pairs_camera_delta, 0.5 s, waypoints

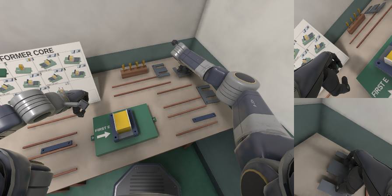R 245 -181 814, -8 40 91, 94 -27 20, 24, tips 17 20 107, 17 72 109, 6 45 63, -10 42 56, -22 42 51. L -271 45 551, 0 57 82, 0 82 -57, 16, tips 17 -25 106, 17 -69 108, 7 -44 74, -10 -40 66, -22 -39 60. Base. Head 0 55. Camera 592, 0 -57 -82

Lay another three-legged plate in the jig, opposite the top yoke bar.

R: position x=-98 y=+93 z=-101 rotation rx=+0.4 ry=-18.9 rz=-27.1 grip=-15 thumb thumb_x=+1 thumb_y=+15 thumb_z=-6 index index_x=+2 index_y=-16 index_z=-7 middle middle_x=+0 middle_y=+0 middle_z=+0 ring ring_x=+0 ring_y=+0 ring_z=+0 little little_x=+1 little_y=+0 little_z=+1 | L: position x=+0 y=+0 z=+0 rotation rx=+0.1 ry=+0.0 rz=+0.0 grip=+1 thumb thumb_x=+0 thumb_y=+0 thumb_z=+0 index index_x=+0 index_y=+0 index_z=+0 middle middle_x=+0 middle_y=+0 middle_z=+0 ring ring_x=+0 ring_y=+0 ring_z=+0 little little_x=+1 little_y=+0 little_z=-1 | base forward=+0 left=+0 turn_left=+0.0
